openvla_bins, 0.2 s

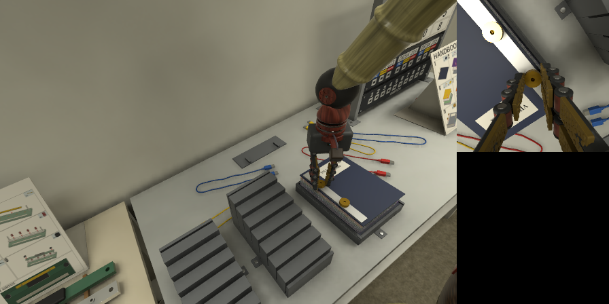R 262 78 656, 14 75 64, -99 5 17, 22. Base. Camera 630, -15 -74 -65

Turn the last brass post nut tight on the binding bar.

128 128 128 142 197 187 1 128 128 128
